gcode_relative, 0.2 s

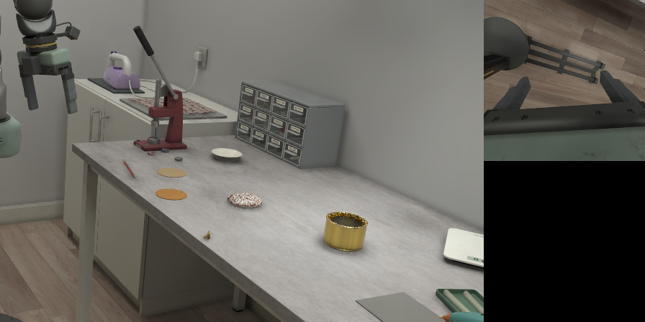R 101 -403 287, 19 -7 -98, 40 -91 14, 110. Base. Camera -365 -1762 610, 56 78 -28, 82 -56 12

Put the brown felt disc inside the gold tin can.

G91 G1 X0.0 Y0.0 Z0.0 A0.0 B0.0 C0.0 S70.0
